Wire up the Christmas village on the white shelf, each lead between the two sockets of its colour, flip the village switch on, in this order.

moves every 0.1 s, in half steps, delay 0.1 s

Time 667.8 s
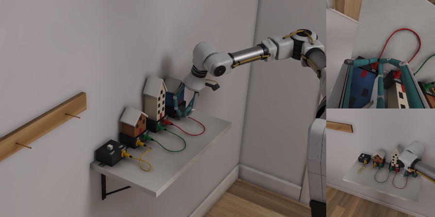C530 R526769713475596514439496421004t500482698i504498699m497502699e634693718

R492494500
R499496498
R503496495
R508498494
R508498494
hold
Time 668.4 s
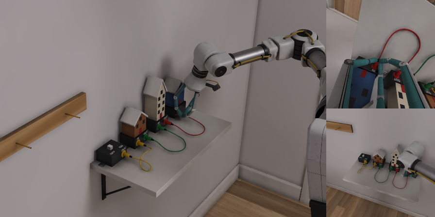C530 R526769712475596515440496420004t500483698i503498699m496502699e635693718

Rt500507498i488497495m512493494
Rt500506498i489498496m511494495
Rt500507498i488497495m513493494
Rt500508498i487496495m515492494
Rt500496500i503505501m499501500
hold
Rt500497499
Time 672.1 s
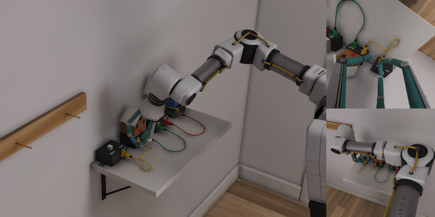C530 R483754638470592523445503416021t500462700i506503700m494503700e577682682

R384502488
R399504518
R427502529
R450500527
R471500516
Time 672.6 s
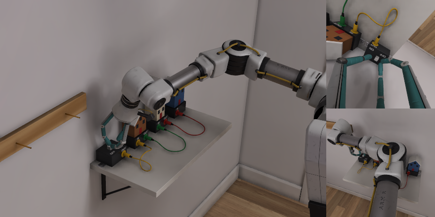C530 R463755637470592523445503416021t500462700i506503700m494503700e566685666

R484500508
R493498504
hold
hold
hold
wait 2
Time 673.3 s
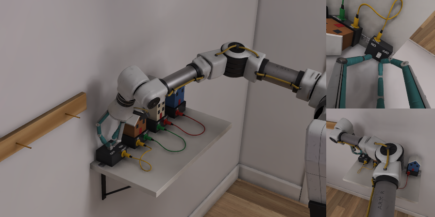C530 R460755639469592523446503416021t500462700i506503700m494503700e565686664

hold
R500510498502500499500
R499522498
R502532500502498499500
R503530503
R511522513
R516512518e513504524
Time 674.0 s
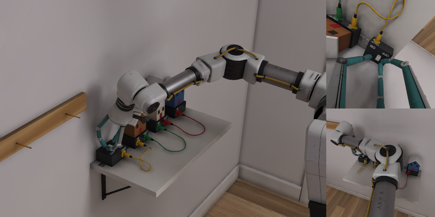C530 R460759640469592524446504416021t500462700i506503700m494503700e564688664

R517504523e513496524
R515500522
R512500517i500495499m502495499
R509500513i499493499m503492498
Ri498492498m503492497
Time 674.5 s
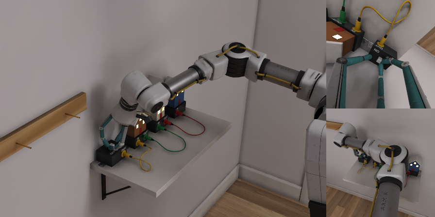C530 R462760643469592524446504416021t500462700i506503699m494503700e566688668

Ri498497499m502497499
Ri498498499m502499499
Ri498500500m502501500
R505494497
R512472486i500499500m500499500
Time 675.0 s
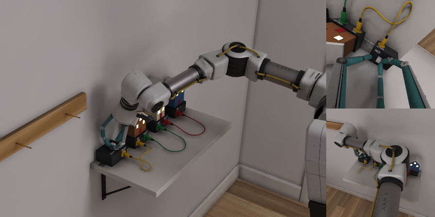C530 R462760644469592524446504416021t500462700i506503700m494503700e567688669

R525448475m499499500
R556428466t500498500i502499499
R587422464t500496500i505503500m495503500
R615428469t500491500i515509500m486509500e550446558
R628434472t500487500i523514500m477514500e557446561
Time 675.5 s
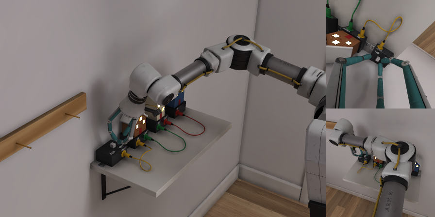C530 R471751639469592524446504416028t500459700i509504699m491504700e569683672

R636440474t500485500i525515500m475515500
R636442476t500491500
R629448476t500498500
R614454479t500502500i502502500
R589464483t500504500
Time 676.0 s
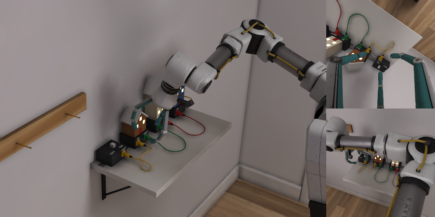C530 R496739635468592524446504416080t500444700i537520700m463520700e581673684

R563474487t500504500m500501500
R535484492t500504500
Rt500504500
Rt500505500
Rt500505500
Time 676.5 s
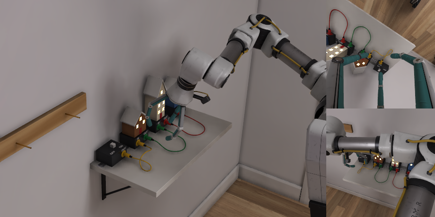C530 R506735633469592524446504416076t500451700i537521700m464521700e586670687

Rt500504500
R501498496t500504500
hold
hold
hold
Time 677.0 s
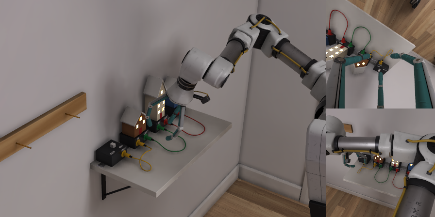C530 R506735633469592524446504416072t500457700i537521700m464521700e586669687

hold
hold
hold
hold
hold
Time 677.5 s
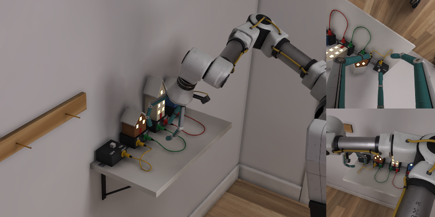C530 R506735633469592524446504416072t500457700i537521700m464521700e586669687

hold
hold
hold
hold
hold
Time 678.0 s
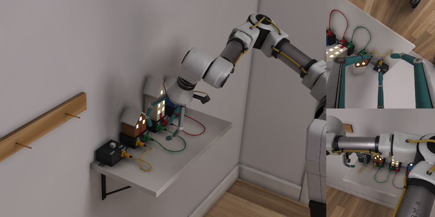C530 R506735633469592524446504416072t500457700i537521700m464521700e586669687

done
